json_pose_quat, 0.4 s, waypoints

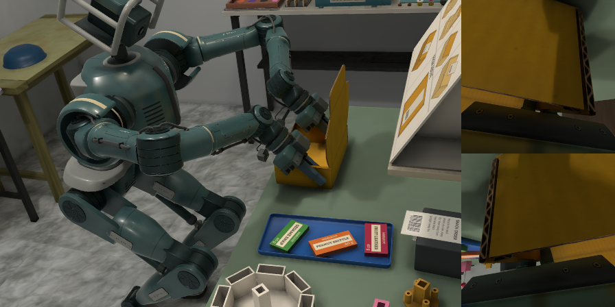R 574 -88 768, 71 0 -71, 0 100 1, 8. L 573 108 767, 69 0 -72, 0 100 0, 9. Base. Camera 838 -1101 1529, -37 76 -53, 93 35 -14
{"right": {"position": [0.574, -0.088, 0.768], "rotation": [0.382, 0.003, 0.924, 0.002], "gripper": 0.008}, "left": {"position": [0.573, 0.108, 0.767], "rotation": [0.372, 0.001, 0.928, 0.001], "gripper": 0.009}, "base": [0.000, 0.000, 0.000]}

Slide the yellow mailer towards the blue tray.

{"right": {"position": [0.573, -0.088, 0.768], "rotation": [0.380, -0.003, 0.925, 0.003], "gripper": 0.004}, "left": {"position": [0.574, 0.108, 0.766], "rotation": [0.373, 0.000, 0.928, 0.000]}, "base": [0.041, -0.051, 0.002]}
